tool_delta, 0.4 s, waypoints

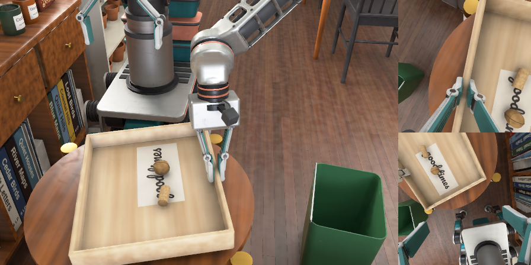R -166 373 816, 0 100 0, -99 0 14, 144. L 38 595 641, 5 98 -21, -99 2 -13, 10. Camera 648, 0 60 80, 100 0 0

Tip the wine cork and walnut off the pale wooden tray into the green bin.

R500500500 L507500470498500499491
